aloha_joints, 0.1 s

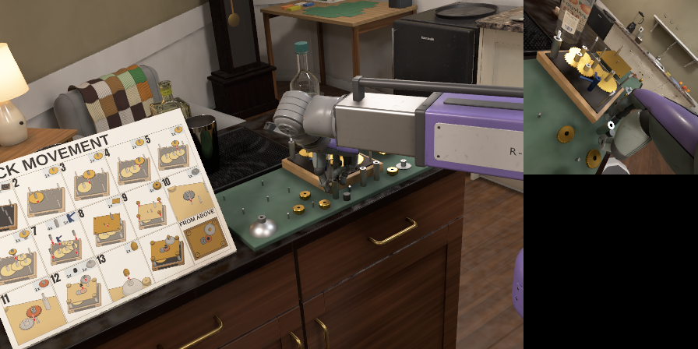R joints -43 89 122 -37 -96 99, 561 329 52, 0 0 -100, 54 -84 0, 25, tips 15 27 122, 23 67 123, 7 68 123, -9 32 79, -18 32 70. Torso joints 710. Base. Camera -411 626 599, 88 -13 -45, -21 -97 -12
[-0.757, 1.560, 0.122, -0.638, -1.677, 1.724, 0.27, 0.015, 0.027, 0.122, 0.023, 0.067, 0.123, 0.007, 0.068, 0.123, -0.009, 0.032, 0.079, -0.018, 0.032, 0.070, 0.710, 0.000, 0.000, 0.000]

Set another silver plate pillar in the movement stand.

[-0.757, 1.560, 0.122, -0.638, -1.677, 1.724, 0.22, 0.015, 0.031, 0.122, 0.023, 0.064, 0.123, 0.007, 0.065, 0.123, -0.009, 0.031, 0.078, -0.018, 0.033, 0.071, 0.710, 0.000, 0.000, 0.000]
